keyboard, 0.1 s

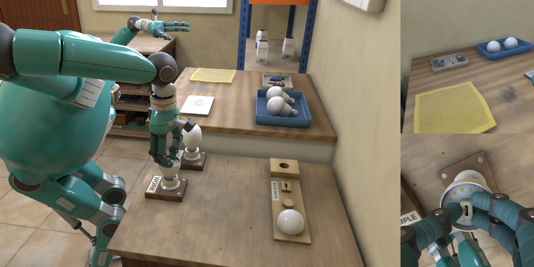R -79 429 656, 3 100 4, -52 5 -86, 7, tips 0 -13 146, 12 11 146, -12 11 146. L -96 253 1379, 87 7 -48, -49 15 -86, 126, tips 0 75 145, 12 -74 147, -12 -74 147. Base. Camera 538, 0 48 88, 100 0 0

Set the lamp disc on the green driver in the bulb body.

R> x7 thumb 0 -2 1 index 0 1 0 middle 0 2 1
